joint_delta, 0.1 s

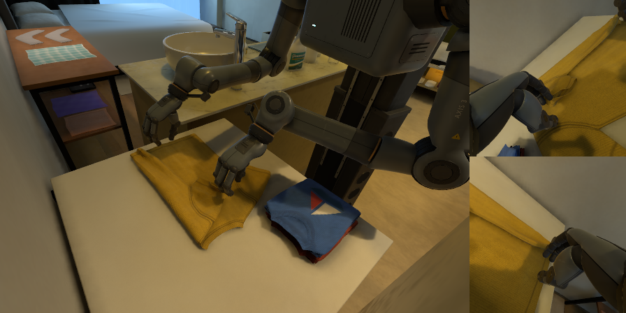R joints -6 21 -20 111 8 -57 14, 518 -202 827, 7 2 -100, 98 21 8, 29, tips 17 24 124, 26 70 125, 6 70 125, -15 70 121. L joints -4 20 -57 112 -31 -81 73, 404 47 825, 6 2 -100, -97 -22 -6, 33, tips 17 -22 124, 26 -71 125, 6 -71 124, -15 -72 121. Torso joints 721. Base. Camera 615 430 1274, -38 -67 -64, -89 45 6

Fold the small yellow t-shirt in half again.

R482510502527509486495501t500500500i500501500m500501500r500501500 L483501490521491486498503t500501500i500498500m500498500r500498500 B500500500
